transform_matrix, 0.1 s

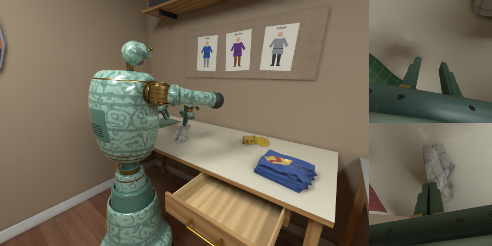R 452 -58 927, 0 30 -95, -2 -95 -30, 2. L 480 159 940, 34 -16 -93, -91 -31 -27, 34. Base. Camera -503 -886 1320, 72 63 -29, 65 -76 -1
right matrix: 1.000 -0.019 -0.002 0.452 -0.018 -0.954 0.301 -0.058 -0.008 -0.301 -0.954 0.927; gripper: 0.002
left matrix: 0.244 -0.910 0.336 0.480 -0.936 -0.311 -0.164 0.159 0.253 -0.275 -0.928 0.940; gripper: 0.034
base: 0.000 0.000 0.000

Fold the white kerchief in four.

right matrix: 1.000 -0.011 -0.004 0.452 -0.009 -0.947 0.321 -0.065 -0.007 -0.321 -0.947 0.920; gripper: 0.005
